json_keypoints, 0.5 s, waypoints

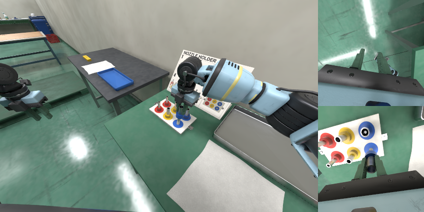R 554 -85 112, 0 0 -100, -69 -73 0, 22. L 479 543 115, -1 0 -100, 27 -96 0, 35. Base. Head 3 43. Camera 188 4 478, 73 4 -68, 5 -100 0
{"right": {"points": [554.2, -85.8, 231.6, 568.1, -69.8, 111.6, 539.0, -100.6, 111.6]}, "left": {"points": [480.4, 543.2, 235.5, 486.8, 516.2, 115.5, 472.0, 569.2, 115.4]}, "base": [0.0, 0.0, 0.000], "head": [0.049, 0.749]}

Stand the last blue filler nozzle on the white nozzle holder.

{"right": {"points": [554.2, -84.5, 220.5, 560.5, -76.6, 100.6, 546.7, -91.2, 100.5]}, "left": {"points": [480.6, 543.6, 235.0, 487.0, 516.6, 115.1, 472.2, 569.6, 115.0]}, "base": [0.0, 0.1, 0.000]}
